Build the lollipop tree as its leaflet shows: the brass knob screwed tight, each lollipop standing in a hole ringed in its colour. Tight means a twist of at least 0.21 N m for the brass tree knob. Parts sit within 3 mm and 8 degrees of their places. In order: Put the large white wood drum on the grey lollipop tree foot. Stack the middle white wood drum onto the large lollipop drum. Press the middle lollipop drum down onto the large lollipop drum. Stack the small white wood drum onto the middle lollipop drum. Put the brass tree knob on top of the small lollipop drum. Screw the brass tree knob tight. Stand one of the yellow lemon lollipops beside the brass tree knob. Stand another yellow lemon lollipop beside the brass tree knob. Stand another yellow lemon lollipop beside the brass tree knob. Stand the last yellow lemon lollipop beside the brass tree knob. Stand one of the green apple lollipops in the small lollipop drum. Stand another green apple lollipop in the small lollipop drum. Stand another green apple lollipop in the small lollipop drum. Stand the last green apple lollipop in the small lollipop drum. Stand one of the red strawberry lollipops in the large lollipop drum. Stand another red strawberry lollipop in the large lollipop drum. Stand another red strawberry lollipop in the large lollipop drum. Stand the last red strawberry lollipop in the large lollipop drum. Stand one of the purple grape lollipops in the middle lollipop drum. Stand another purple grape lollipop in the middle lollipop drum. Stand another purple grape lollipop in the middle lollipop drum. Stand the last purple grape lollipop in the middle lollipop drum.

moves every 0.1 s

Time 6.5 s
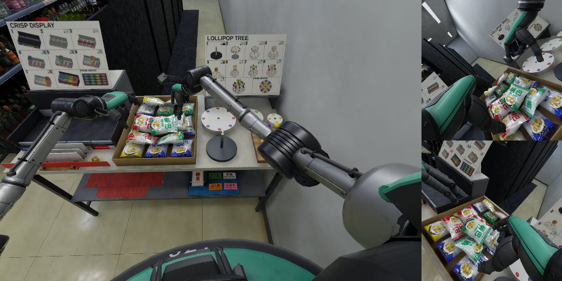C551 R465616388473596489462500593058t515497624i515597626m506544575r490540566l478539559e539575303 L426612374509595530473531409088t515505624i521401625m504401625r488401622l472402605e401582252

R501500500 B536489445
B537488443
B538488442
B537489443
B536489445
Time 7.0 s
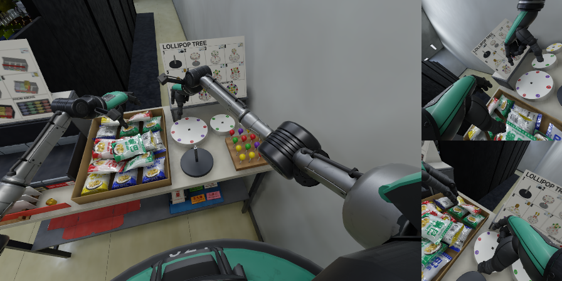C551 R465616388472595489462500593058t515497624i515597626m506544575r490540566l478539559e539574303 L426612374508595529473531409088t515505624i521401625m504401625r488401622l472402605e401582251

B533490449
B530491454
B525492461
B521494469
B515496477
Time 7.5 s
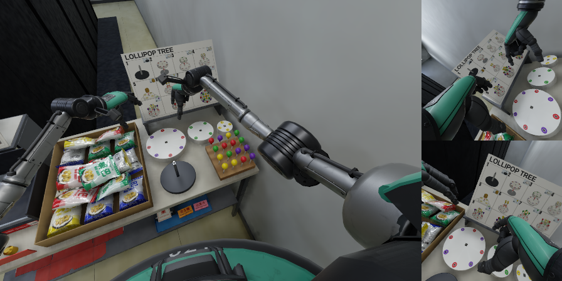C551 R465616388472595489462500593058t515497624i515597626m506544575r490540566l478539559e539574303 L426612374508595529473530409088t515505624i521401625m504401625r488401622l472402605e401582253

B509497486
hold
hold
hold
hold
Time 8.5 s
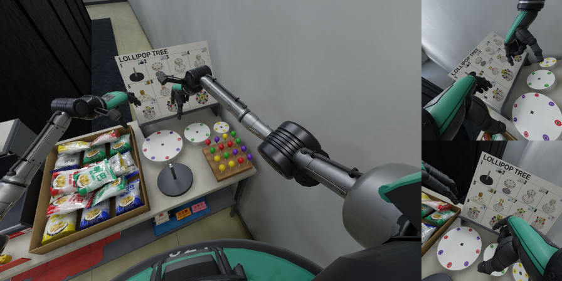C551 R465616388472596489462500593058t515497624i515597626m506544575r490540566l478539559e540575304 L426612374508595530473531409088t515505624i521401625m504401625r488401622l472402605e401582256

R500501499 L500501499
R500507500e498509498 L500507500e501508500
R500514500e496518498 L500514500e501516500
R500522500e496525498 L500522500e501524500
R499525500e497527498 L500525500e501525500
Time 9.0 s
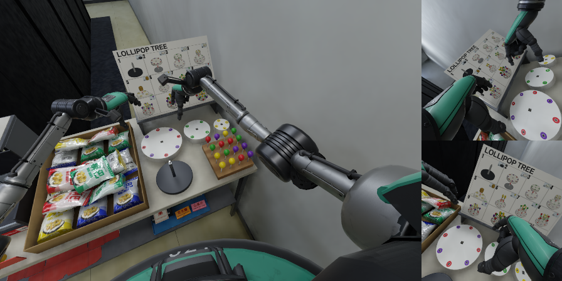C551 R465617388473596489462500593058t515497624i515597626m506544575r490540566l478539559e539574303 L426613374509595530473531409088t515505624i521401625m504401625r488401622l472402605e402581255

R499527500e496527498 L500528500e502525500
R500524500e498525499 L500524500e501524500
R501519500e499524500 L500519500e499522501
R501519500e499524500 L500518500e499522501
R500520500e499524500 L500520500e499522501
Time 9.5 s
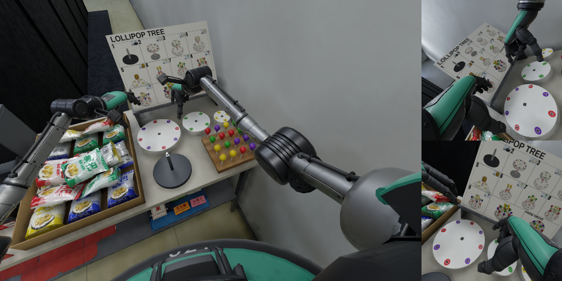C552 R466618386472595489462500593058t515497624i515597626m506544575r490540566l478539559e538576301 L426614372508595530473531409088t515505624i521401625m504401625r488401622l472402605e402582254

R500520499e499524501 L501520500e499522501
R500520499e499524501 L500519500e499522501
R500519500e499524501 L500518500e499522501
R500520500e499524501 L500520500e498522501
R499519500e499525501 L500520500e498522501
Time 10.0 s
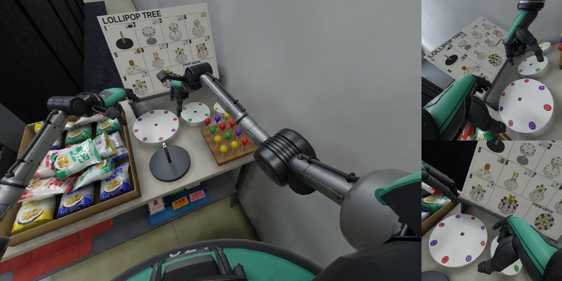C553 R466617384473596489462500593058t515497624i515597626m506544575r490540566l478539559e539578298 L427614370508595530473531409088t515505624i521401625m504401625r488401622l472402605e402583251

R499519500e499525501 L500519500e498523501
R500519500e499526501 L500519499e498523501
R500518499e499526501 L500519499e498523501
R500515500e499526501 L500515500e497522502
R500509500e499522502 L500509500e497518502
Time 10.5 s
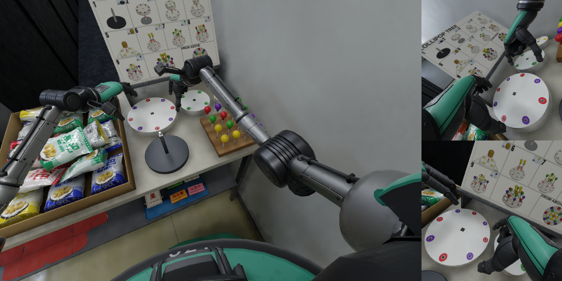C555 R467615380473596489462500593058t515497624i515597626m506544575r490540566l478539559e539580295 L428611366508595530473531409088t515505624i521401625m504401625r488401622l472402605e402582248

R500502500e499511501 L500502500
Re499502500
hold
hold
hold
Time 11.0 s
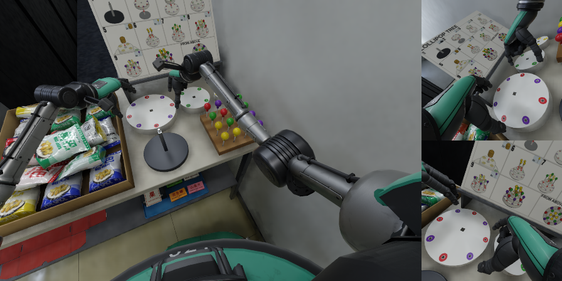C555 R467612380472596489462500593058t515497624i515597626m506544575r490540566l478539559e539581295 L428609366508595530473531409088t515505624i521401625m504401625r488401622l472402605e401583248

R500494500e504497503 L501507501500501500500
R500489501e508493508 L501512502500503500500
R500500506500499500500e509490511 L501516502500504500500
R501520510500498500500e504490509 L501517503500505499500
R501530513500498501500 L501518503499505499500
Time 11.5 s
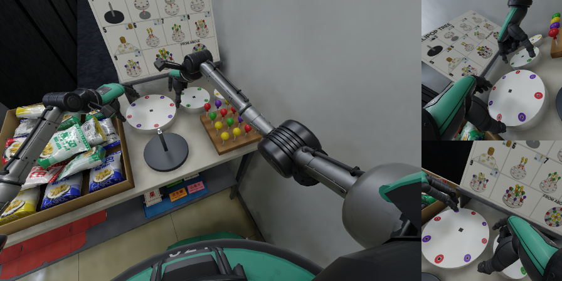C555 R467615383473596489461500592058t515497624i515597626m506544575r490540566l478539559e541578299 L428616367511595529467531411088t515505624i521401625m504401625r488401622l472402605e402584249

R500530513500498501500 L501516503500504500500
R499525508500498500500 L502514501500503500500
R499516505 L501511501500502500500
R500509502 L500506501
hold
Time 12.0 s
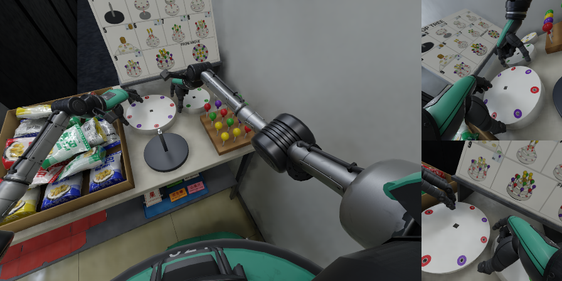C555 R467625386473595488459500591058t515497624i515597626m506544575r490540566l478539559e537574300 L429622368512595528464531412088t515505624i521401625m504401625r488401622l472402605e404584250

hold
hold
R500506500 L500506499
R499511501 L500512498501500500500
R499513501 L500514499
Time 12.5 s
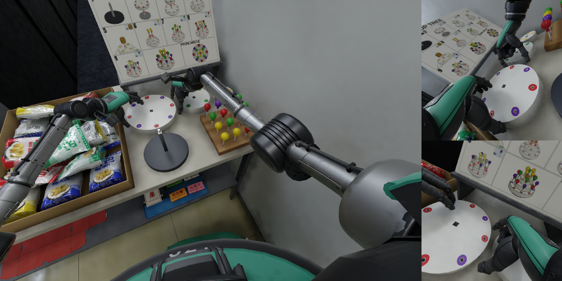C555 R466628387473595488459500591058t515497624i515597626m506544575r490540566l478539559e536574300 L429625367512595529464531412088t515505624i521401625m504401625r488401622l472402605e404585250

R500511500 L500513500
R499508498 L502509501
R497505497 L503506503
R494502495500499501500e502500501 L505501507
R493501494500498501500e504500501 L507500509
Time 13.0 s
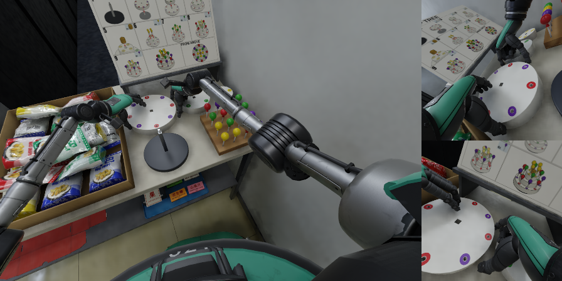C555 R465631386472595488458499591059t515497624i513598625m506544575r490540566l478539559e536574300 L430628369512595529464531412092t515509623i521401625m504401625r488401622l472402605e406585251

R493500494 L508499510501500499500t500497501
R493500494499498500500 L508498509t501494502
Ri505495502 L506499507t503490503
Ri506492502 Lt504486504
R495500496500498501500i507490503 Lt505482505
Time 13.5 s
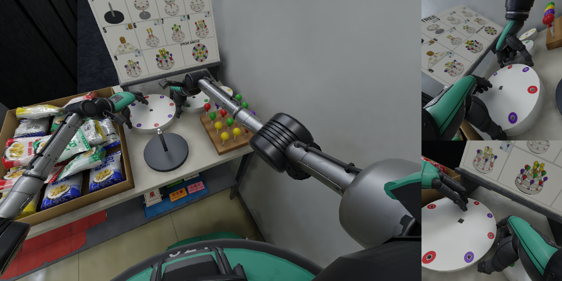C555 R464631385473595488458500591061t515497624i511603623m506544575r490540566l478539559e536574300 L432628372512595529463531412096t511517621i521401625m504401625r488401622l472402605e408585254

Ri507489503 Lt506479505
Ri508488503 Lt506476505
R495498496i509487504 L503498502t507474505
R496491494i509486504 L505490501t507473505
R497481491i510485504 L506480498502499498500t508473504
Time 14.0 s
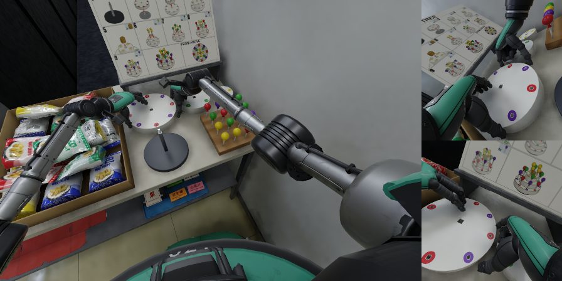C555 R465629384472595488459500591061t515497624i511601624m506544575r490540566l478539559e537575299 L432627370512595528463531412096t512512622i521401625m504401625r488401622l472402605e408585253

R498471485i510484504 L508469493t508472504
R499464480i511483504 L509462488t509471504
R500459478 L511456485t509470503
R500456477i511483503e521501502 L511452485t510469503
R500455476e524494507 L512452485t510468503
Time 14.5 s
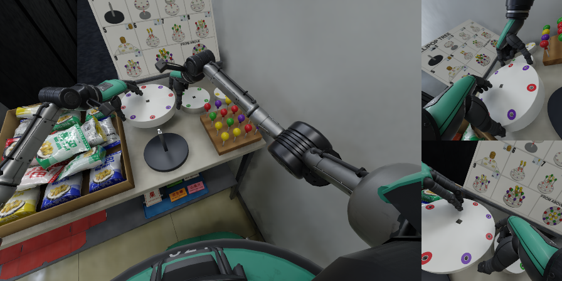C555 R468610378472596489460499592059t515497624i513598625m506544575r490540566l478539559e548579299 L434607363512595529464531412094t512510623i521401625m504402625r488401622l472402605e401583248

R500458477i510483503e521492508 L511455485t511468503
R497472482e511494505 L510470491t511468503
L507486498t511467503
Lt511467503
R492499493 Lt512468503
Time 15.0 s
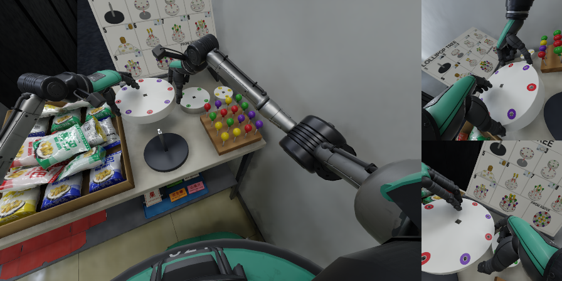C555 R470601374473596489460499592058t515497624i514597625m506544575r490540566l478539559e554576301 L435598359512595529464531412093t513509623i521401625m504401625r488401622l472402605e398581246

hold
Ri510484502
Re491506495
Re483512490 Lt512469503
R491498492i509485502e478515487
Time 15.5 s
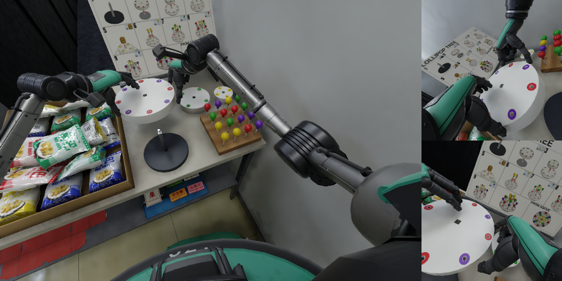C555 R470601374473595489460500592058t515497624i515596626m506544575r490540566l478539559e551578299 L435598359512595528463531412094t514511623i521401625m504401625r488401622l472402605e398581246

Re476514486
Ri509486502e477511487
hold
hold
hold
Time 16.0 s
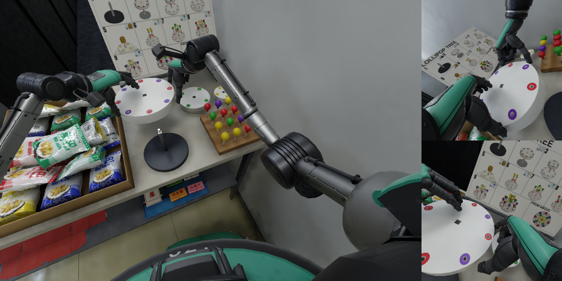C555 R470600374473596489460500592058t515497624i515596625m506544575r490540566l478539559e544582295 L435598359512595528463531412095t515511623i521401625m504401625r488401622l472402605e398581246

R498484482e512499502 L511482492
R503471470i509486502e529497506 L516469479
R509474458500496501500e536501501 L521471468502500499500
R514487452e532511490 L525484463
R516498450499496501500e528517481 L526495461501501499500t510468503
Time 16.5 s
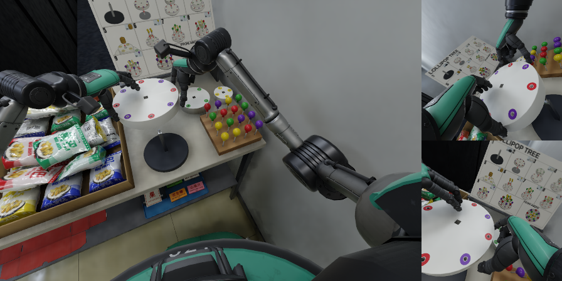C555 R477592359472596490461498592058t515497624i515597625m506544575r490540566l478539559e557584294 L442590344512595529462531413095t515511623i521401625m504402625r488401622l472402605e394580239

R515503451498497501500 L526501462
R513505455 L523503466501501498500
R511505460499496501500 L521503471
R507504468499496501500i508486502 L517502479t509468503
R502504476 L513501486
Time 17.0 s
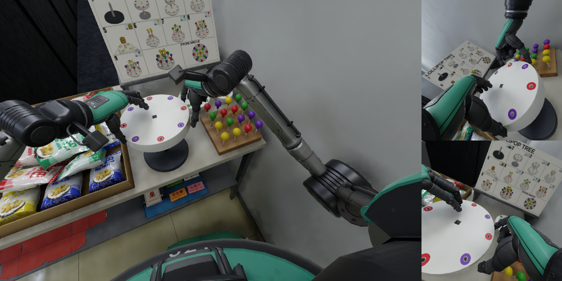C555 R485594343472596490463499593058t515497624i515597625m506544575r490540566l478539559e569591283 L450592328513595529461531414095t515511623i521401625m504402625r488401622l472402605e392582227

R497503485 L508500494
L505500500
R494500493
Ri508485503
Lt509468503
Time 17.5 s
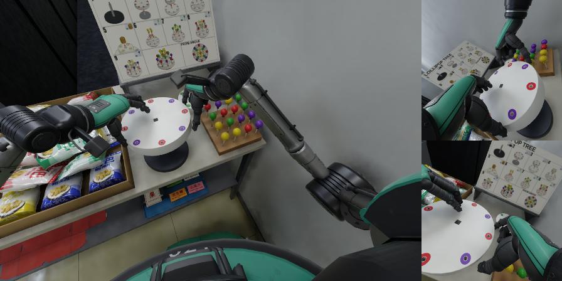C555 R486595341472596490463499593059t515497624i515598625m506544575r490540566l478539559e570592281 L451593327513595528461531414095t515511623i521401625m504402625r488401622l472402605e392582225

hold
hold
hold
hold
hold
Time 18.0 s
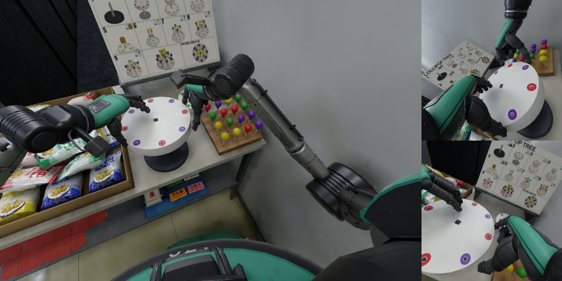C555 R486595341472596490463499593059t515497624i515598626m506544575r490540566l478539559e570592281 L451593327513595528461531414095t515511623i521401625m504402625r488401622l472402605e392582225

Ri508484502e493505496 Lt509469503
R493498493e481512488
Re470516481
Re466516479 Lt509469503
Re464514478
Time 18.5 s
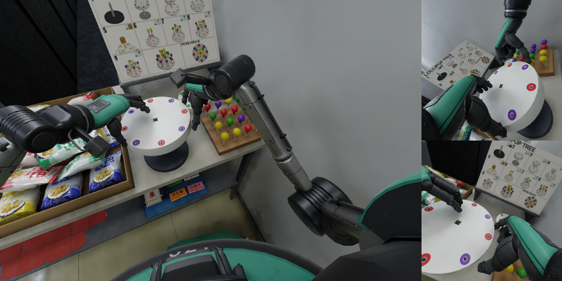C555 R486595341472595489463499593059t515497624i515597625m506544575r490540566l478539559e560597275 L451593327513595528461531413095t514511623i521401625m504402625r488401622l472402605e392581225

Re463511478
Ri507484501e462507478
Re469504483
hold
Ri508485502
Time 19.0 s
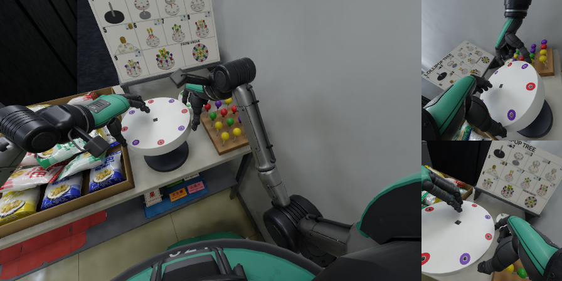C555 R486595341472595489463500593058t515497624i514596625m506544575r490540566l478539559e545601267 L451593327513595528461531414095t514511623i521401625m504402625r488401622l472402605e392582225

hold
Ri508485503
hold
Lt509469503
hold
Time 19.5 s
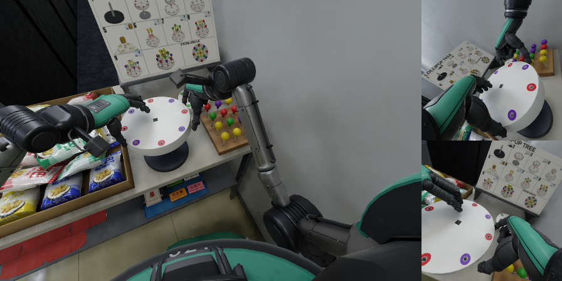C555 R486595341472595490463500593059t515497624i514597625m506544575r490540566l478539559e545601267 L451593327513595528461531414095t514511623i521401625m504402625r488401622l472402605e392582225

R494500493 L505497502
R494503492499495502500i509484502 L505500500501499499500t510470504
R494507491e508502497 L505503498500499499500
R493510491e513502499 L504506499
R494511493e513501499 L504507501501499499500
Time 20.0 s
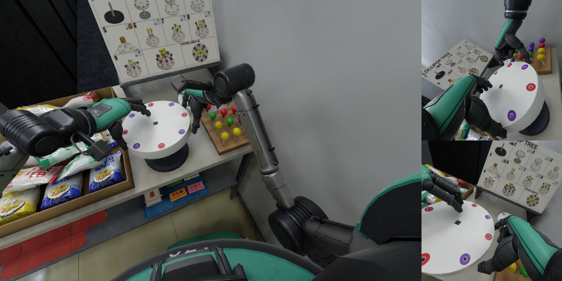C555 R486598340472595489463500593058t515497624i515596625m506544575r490540566l478539559e548601266 L451596326512595527460530413096t514512623i521401625m504402625r488401622l472402605e392582224

R495511494e512501499 L504509503t510469504
R494512493e513501499 L504510503
R494515493e517501500 L504512502t510469504
R494517493i509485503e520499501 L505514501t510469503
R494521493e522499500 L504519501t511469503
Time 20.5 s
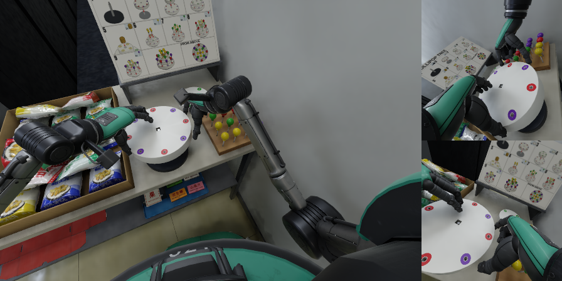C555 R486606340472595489463500593059t515497624i515598625m506544575r490540566l478539559e556602266 L451604325512595527460530413095t514511623i521401625m504402625r488401622l472402605e393583221

R494524493e522498500 L504522501t511469503
R494527493e520499499 L503524501
R495528493e513500495 L504524501t510470503
R495528493i509482502 L503525501
R494525494 L503522501
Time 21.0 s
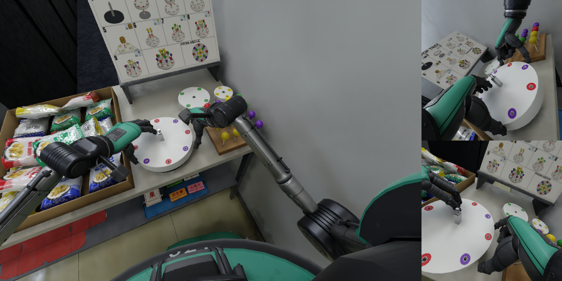C555 R486620340472595489463500593059t515497624i515597626m506544575r490540566l478539559e564601264 L451617325512595527460530413092t515508624i521401625m504402625r488401622l472402605e395585217

R494520493 L503517501501499499500
R495515493 L504512501
R494510493 L504507502t509473502
R495507494 L503504500
R499504496 L500501494t509474502
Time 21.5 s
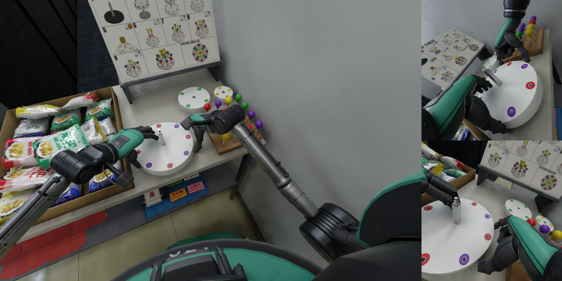C555 R487626341471595489462499593058t515497624i517596626m506544575r490540566l478539559e565602262 L450623324511596527460529413089t515505624i521401625m504402625r488401622l472402605e396586216

R502502499499497501500 L496499489
R504500501 L495498487501499499500
R504500501500498500500 L496498489t507486501
Ri502490501 L498498494t505493500
Ri500494501 Lt502500500
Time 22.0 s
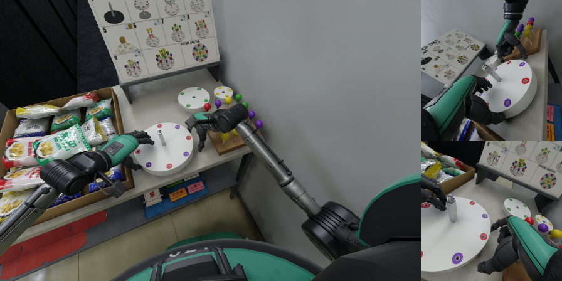C555 R489626342471595488462500592053t515497624i522587627m506544575r490540566l478539559e566602263 L448623320512595528461530413071t522487626i521401625m504402625r488401622l472402605e393583210

R500499498i499498500 Lt499504500
Ri499500500 Lt498507500
Ri499502500 L500500499t496510499
Ri499504500 Lt495512498
Ri499505499 Lt495510498
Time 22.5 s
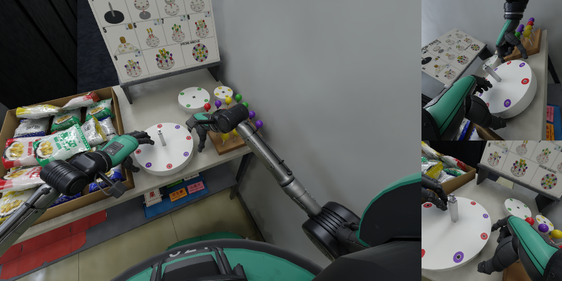C555 R489626342471595488461500592055t515497624i519589627m506544575r490540566l478539559e566601263 L448623320512595528461531413083t517499625i521401625m504402625r488401622l472402605e394583210

Ri498506499 Lt497507499
Ri498506498
R499500501i497504499 L501500502
R496500503501501499500 L503501508501500499500
R494501504i498501500 L505502513502501498500
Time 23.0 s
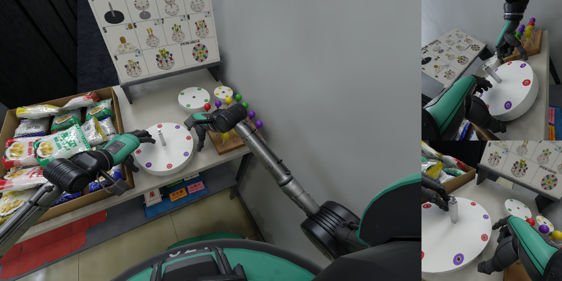C555 R487626342472595489461499592058t515497624i516596626m506544575r490540566l478539559e566602263 L449624322513595529461532413088t515505625i521401625m504402625r488401622l472402605e394584212

R494501502 L505502512502501498500
R495500499 L504500507
R497499497 L503499503
R498499497500499500500 L502499501501499500500
hold
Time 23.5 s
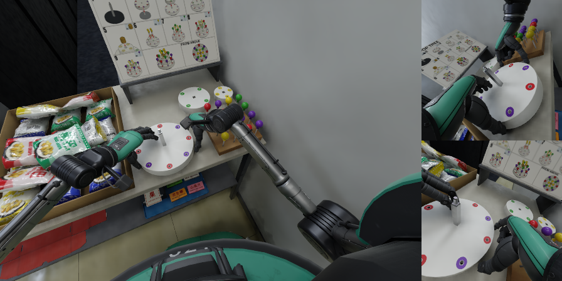C555 R486627342472595489461499592058t515497624i514597625m506544575r490540566l478539559e564602264 L450624325514594530462534414091t514507624i521401625m504402625r488401622l472402605e396586214

Lt501496500
hold
R500500500i501500500 Lt501495501
hold
R500500502500499500500 L500499499500499500500t502494501
R500500503500498500500 L500500499500498500500t502494501
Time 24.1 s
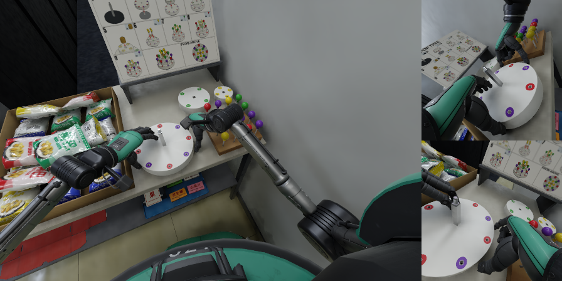C555 R486627342472595489460499592059t515497624i515597625m506544575r490540566l478539559e564601264 L450624324514594531462534414091t514507624i521401625m504402625r488401622l472402605e396586214

R500500504500497500500 L501500498500497500500t502494501
R501500504500497500500 L501499497500497500500
R504499505 L498500494t503495502
R507499506 L495500490
R507500506 L495500489t502497501
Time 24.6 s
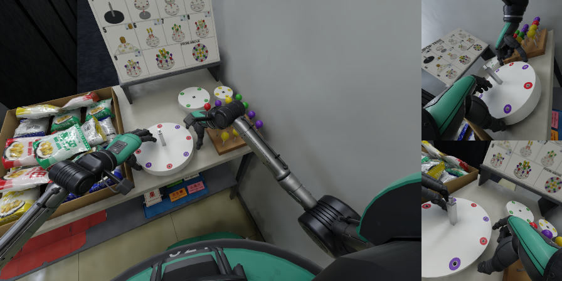C555 R487627344473595488457499590059t515497624i515597625m506544575r490540566l478539559e565601266 L449624322513594531465534413085t516502625i521401625m504402625r488401622l472402605e397586210

R506500505500501500500 L496500491t499502499
Lt499504499
L499500499
hold
hold
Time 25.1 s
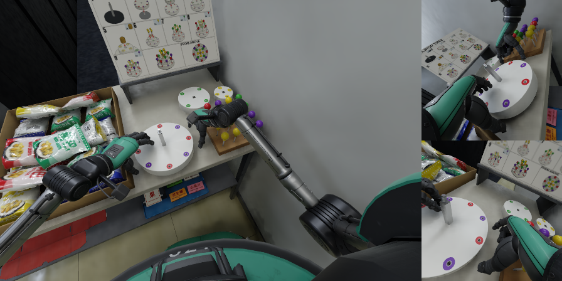C555 R488627346473595488458499591059t515497624i515597625m506544575r490540566l478539559e566600266 L448624319513594531465534413089t516505625i521401625m504402625r488401622l472402605e396584208

R496501493500499500500 L504500508498500501500
R491501486500498500500 L507500516
R491501487500498500500 L507499516
R493500492500498500500 L505499509
R495500495i500499500 L503498504500499499500t500498500
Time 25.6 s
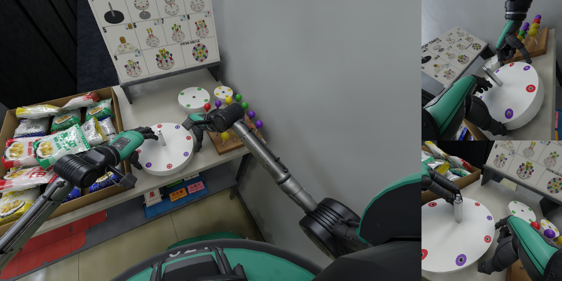C555 R486627341473596488456499590059t515497624i513599625m506544575r490540566l478539559e565601265 L451624325512595529465531412094t515510623i521401625m504402625r488401622l472402605e398588214

R495500495 L503499503t500495501
Ri503497501 Lt501493502
R496500497499498501500 L501499501501500500500t502490502
Ri505495502 Lt502488503
Ri506494502 Lt503487503
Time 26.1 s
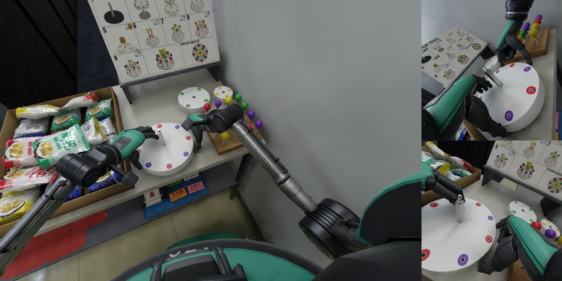C555 R485627341473595487456499590060t515497624i511600624m506544575r490540566l478539559e565601264 L451624325512595529465531412095t513511623i521401625m504402625r488401622l472402605e399589214

R497500498500498500500i507494502 Lt503486503
R497500499500497500500i508493502 L500499500501499499500t503485503
R498500501 L500499498500498499500t503484503
R497500501500496500500i507493502 L500499498500497500500t503483503
R497500501500495500500 L500499498501497500500t504484502
R500500503i506494502 L499499494t504484502
